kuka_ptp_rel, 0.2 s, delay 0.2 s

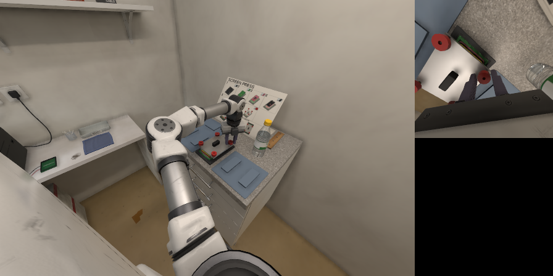R joints -59 104 99 81 75 84 -56, 801 189 62, 0 0 -100, 58 -82 0, 32. Torso joints 624. Base. Camera 245 39 556, 68 36 -64, 46 -89 0

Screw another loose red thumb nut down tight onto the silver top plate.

PTP_REL {A1 0.13, A2 1.14, A3 1.44, A4 -0.07, A5 -1.79, A6 -1.37, A7 -23.37}
